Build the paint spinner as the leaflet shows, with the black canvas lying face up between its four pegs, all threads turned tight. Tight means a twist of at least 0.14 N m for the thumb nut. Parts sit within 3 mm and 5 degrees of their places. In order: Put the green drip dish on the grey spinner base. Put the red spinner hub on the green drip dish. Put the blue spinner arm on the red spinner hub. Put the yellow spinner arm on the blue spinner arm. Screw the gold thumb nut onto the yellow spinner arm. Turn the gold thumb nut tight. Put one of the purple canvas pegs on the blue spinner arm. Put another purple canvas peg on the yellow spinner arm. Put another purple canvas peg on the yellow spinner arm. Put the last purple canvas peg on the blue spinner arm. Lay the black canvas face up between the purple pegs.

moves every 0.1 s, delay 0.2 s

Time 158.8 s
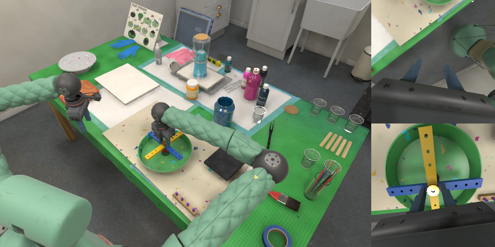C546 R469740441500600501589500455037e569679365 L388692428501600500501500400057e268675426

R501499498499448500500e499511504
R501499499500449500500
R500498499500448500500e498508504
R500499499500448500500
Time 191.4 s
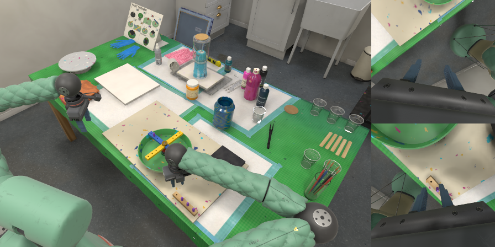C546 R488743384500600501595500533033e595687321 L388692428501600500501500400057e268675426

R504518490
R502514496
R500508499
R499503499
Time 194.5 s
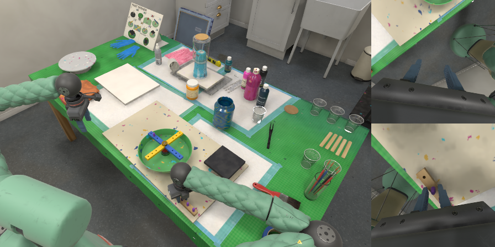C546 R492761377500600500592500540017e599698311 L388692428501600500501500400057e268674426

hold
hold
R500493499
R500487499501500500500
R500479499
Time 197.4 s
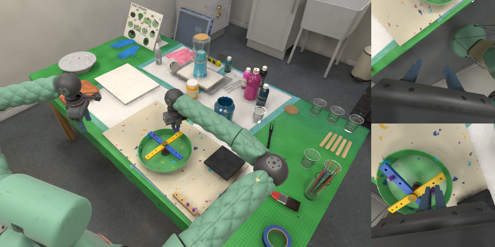C546 R483733456500600500592500540011e570683364 L388692428501600500501500400057e268674426

hold
hold
hold
hold
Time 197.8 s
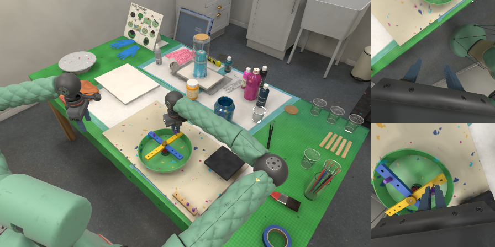C546 R483735456500600500592500540011e570683365 L388692428501600500501500400057e268674426

hold
R501498498
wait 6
R500500498
R500501499
R501503499
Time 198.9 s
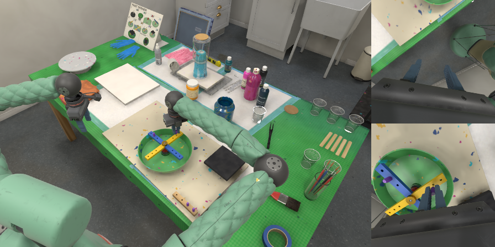C546 R483735456500600500592500540011e571683364 L388692428501600500501500400057e268674426

R501503499499500500500
R501503499
R500503500
R500503499
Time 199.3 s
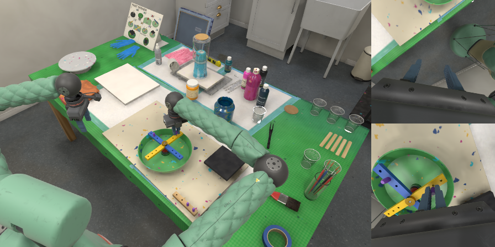C546 R483736456500600500592500540011e571684365 L388692428501600500501500400057e268674426

R500503499
R501503499
R501503498
R500502498
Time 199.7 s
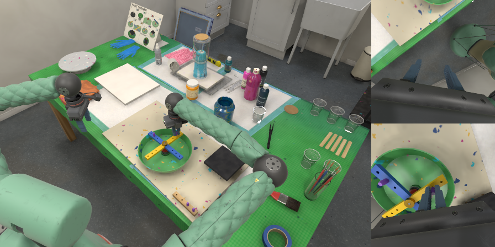C546 R483738456500600500592500540011e570685365 L388692428501600500501500400057e268674426

hold
hold
R501499499
hold
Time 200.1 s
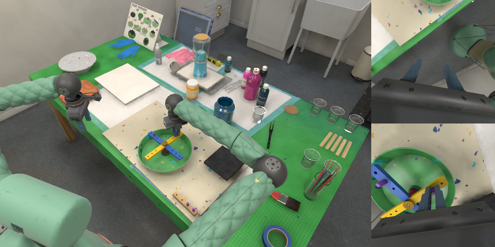C546 R483740456500600499592500540011e571686365 L388692428501600500501500400057e268674426

hold
R500498499500500500516
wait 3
R501498498
R501493498
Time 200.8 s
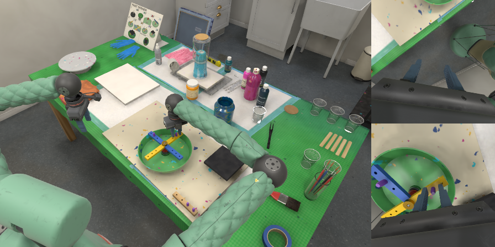C546 R483740456500600499592500540027e570686365 L388692428501600500501500400057e268674426

R501486498501500500500
R501477495
R502472489e501487496
R504479478
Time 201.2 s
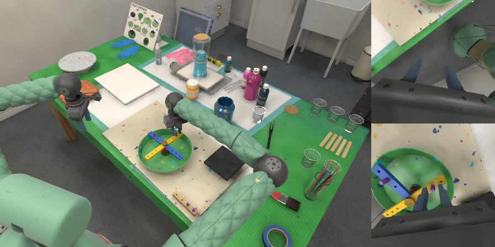C546 R483736456500600500592500540027e571685365 L388692428501600500501500400057e268674426

R506490467
R508501456
R510507450500500500503
R510509447e522506468
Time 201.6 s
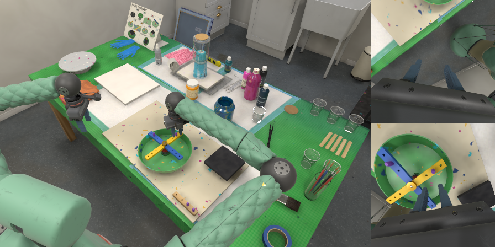C546 R485730442500600501592500540027e577681355 L388692428501600500501500400057e268674426

R509509447e521505467
R509509447e519507467
R509510447e519510466
R510511446e518510464
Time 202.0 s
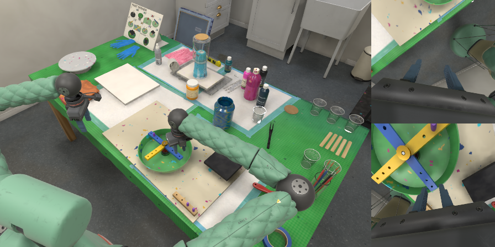C546 R489734422500600501592499540030e585683343 L388692428501600500501500400057e268674426

R510510446e518510462
R510510447e516509461
R510510448499500500503
R510510449
